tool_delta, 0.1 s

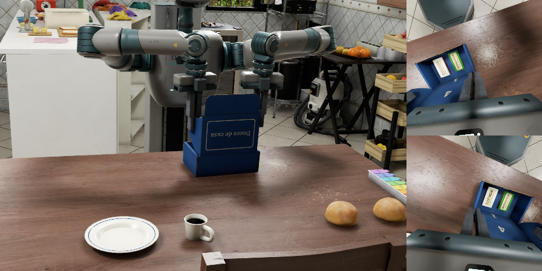R -6 509 1610, 0 100 0, 89 0 46, 8. L 207 509 1675, 0 100 0, 99 0 12, 8. Base. Camera 672, 2 32 95, 100 -5 0

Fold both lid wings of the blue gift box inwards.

R501503500500500511501 L501497500500500490501 B500500500
